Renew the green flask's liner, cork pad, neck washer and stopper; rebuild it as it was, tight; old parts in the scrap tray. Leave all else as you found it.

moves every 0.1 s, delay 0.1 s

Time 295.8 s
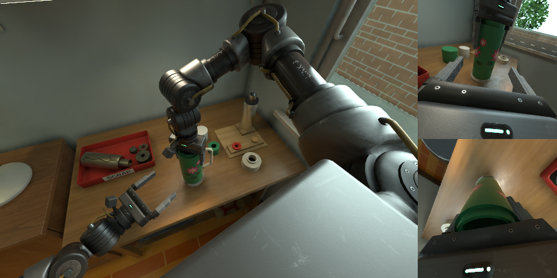C550 R484633335500600500411500546082e532537360 L464633312567500574574500433102e374611220

R500502499500543500500
R500503500500543501500
R500504500500549501500e502505501
R499504500500554500500e500505501
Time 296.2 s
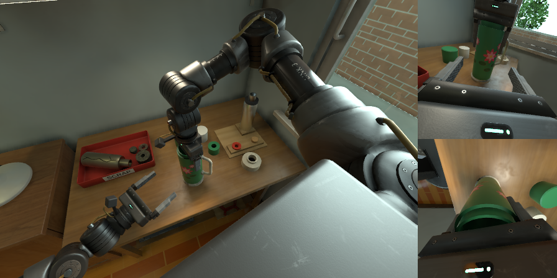C550 R484633335500600500456500590082e533539360 L464633312567500574574500433102e374611220

R499504500500556500500e500508501
R500504500500557500500e498501499
R500504500500557500500e498496499
R500504499500557500500e498498499
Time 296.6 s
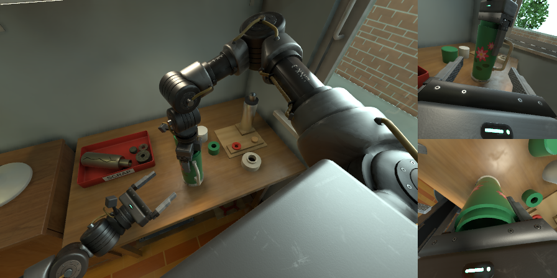C550 R484633335500600500534500594082e533539360 L464633312567500574574500433102e374611220

R500504499500558500500e499504500
R500504500500557500500e499507500
R500504500500557500500e500508501
R500504500500557500500e500505501
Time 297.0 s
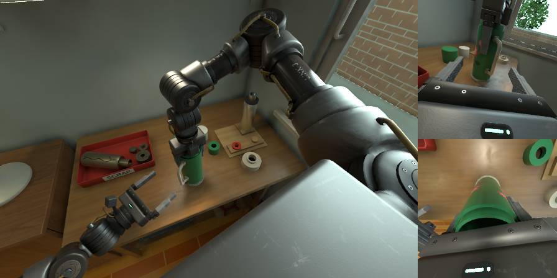C550 R484633335500600500592500538082e533539360 L464633312567500574574500433102e374611220

R500504500500557500500e497497499
R500504500500557500500e498497499
R500504499500558500500e499503500
R500504499500556500500e500508501
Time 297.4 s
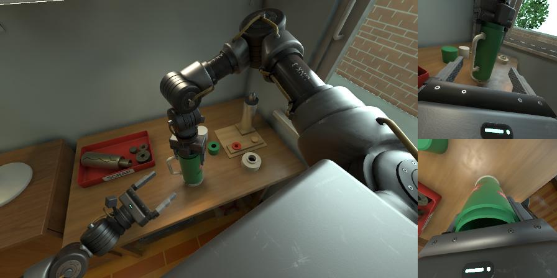C550 R484633335500600500590500457082e533539361 L464633312567500574574500433102e374611220

R500504500499557500500e501507501
R500504500499557500500e500507500
R500504499500558500500e499498500
R500504499500557500500e499496500
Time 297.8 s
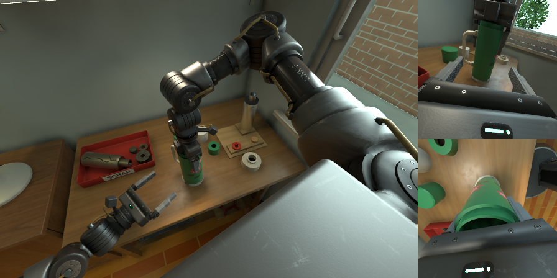C550 R484633335500600500529500404082e533539361 L464633312567500574574500433102e374611220

R499504499500556500500e498501500
R500503499500553500500e502505502
R500500500500534501500
R500498500499509501500
